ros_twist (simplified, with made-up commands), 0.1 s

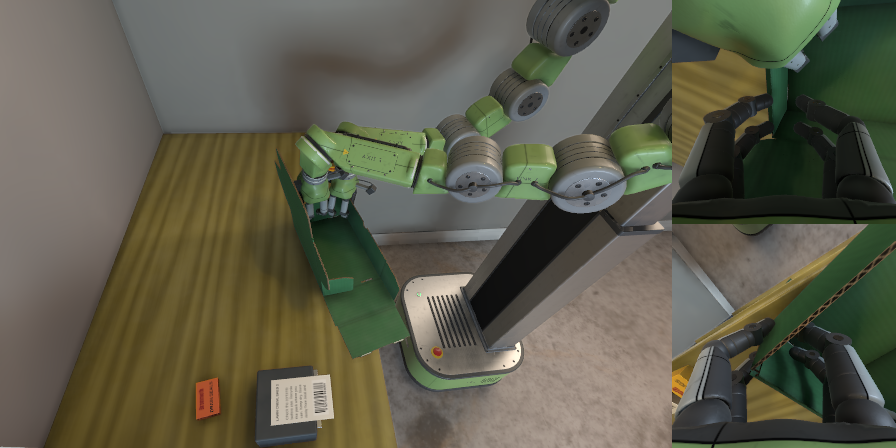R 536 -137 814, 0 0 -100, 48 88 0, 2, tips 20 -16 143, 18 1 139, -18 13 144, -18 -13 143. L 633 -100 881, 4 -26 -97, -24 93 -26, 25, tips 18 20 147, 18 -20 147, -18 -20 147, -18 20 147. Base. Camera 679 528 1546, -13 -64 -76, -99 12 7

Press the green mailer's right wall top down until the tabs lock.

right_twist: {linear: {x: 0.000, y: 0.000, z: 0.000}, angular: {x: 0.00, y: 0.00, z: 0.00}}
right_gripper: {position: 0.000}
right_thumb: {thumb_x: 0.000, thumb_y: 0.000, thumb_z: 0.000}
right_index: {index_x: 0.000, index_y: 0.000, index_z: 0.000}
right_middle: {middle_x: 0.000, middle_y: 0.000, middle_z: 0.000}
right_ring: {ring_x: 0.000, ring_y: 0.000, ring_z: 0.000}
left_twist: {linear: {x: -0.003, y: 0.000, z: -0.047}, angular: {x: 0.00, y: 0.00, z: 0.00}}
left_gripper: {position: 0.024}
left_thumb: {thumb_x: 0.000, thumb_y: 0.000, thumb_z: 0.000}
left_index: {index_x: 0.000, index_y: 0.000, index_z: 0.000}
left_middle: {middle_x: 0.000, middle_y: 0.000, middle_z: 0.000}
left_ring: {ring_x: 0.000, ring_y: 0.000, ring_z: 0.000}
cmd_vel: {linear: {x: 0.000, y: 0.000}, angular: {z: 0.00}}
